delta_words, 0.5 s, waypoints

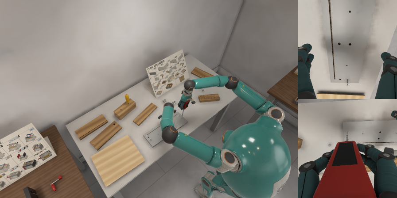R 252 1193 830, 0 100 1, -79 0 -62, 35, tips 0 -27 145, 12 24 145, -12 25 146. L 119 1320 736, 0 100 0, 59 0 -80, 126, tips 0 82 141, 12 -81 143, -12 -81 142. Base. Camera 1403, -1 80 60, 100 2 0

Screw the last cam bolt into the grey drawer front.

R up 1 close 15t500543477i500464481m500465485 L left 1 down 54 away 1t500497502i500504502m500504502 B500500500
